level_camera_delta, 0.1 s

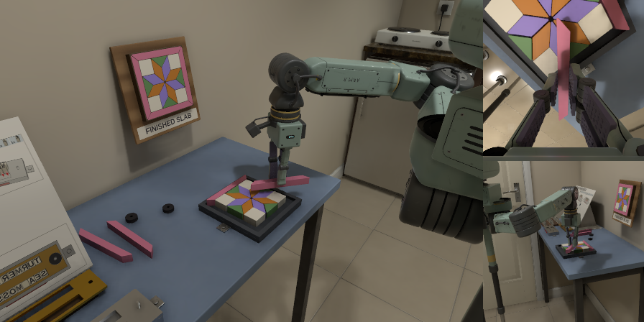R 99 413 683, 0 100 1, -23 -1 97, 14. Base. Camera 486, 1 48 88, 100 -2 0

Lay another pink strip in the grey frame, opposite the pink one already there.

R494501462499463500494 B500500500
